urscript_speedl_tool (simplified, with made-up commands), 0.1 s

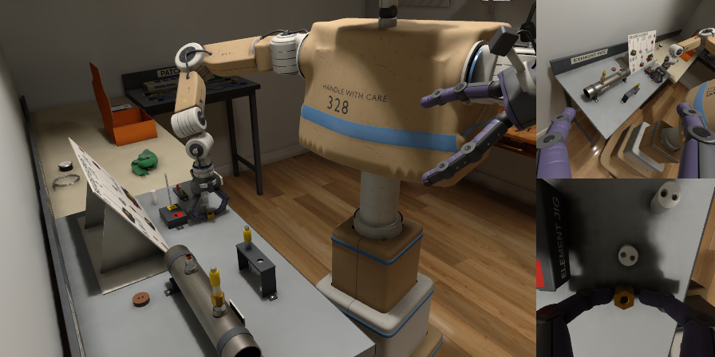R -215 656 1091, 0 100 1, 85 -1 53, 29, tips 0 -23 130, 0 23 131. L 203 205 519, -72 56 42, 25 -36 90, 126, tips 0 75 146, 0 -74 147. Base. Camera 660, -3 44 90, 100 6 0

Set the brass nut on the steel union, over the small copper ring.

right: speedl(in_tool([0.001, 0.000, 0.004, 0.00, 0.00, 0.00]), a=5)
right: rq_move(196)
right: set_thumb([0.000, 0.000, 0.000])
right: set_index([0.000, 0.000, 0.000])
left: speedl(in_tool([0.000, 0.000, 0.000, 0.00, 0.00, 0.00]), a=5)
left: rq_move(0)
left: set_thumb([0.000, 0.000, 0.000])
left: set_index([0.000, 0.000, 0.000])
set_base([0.000, 0.000, 0.00])
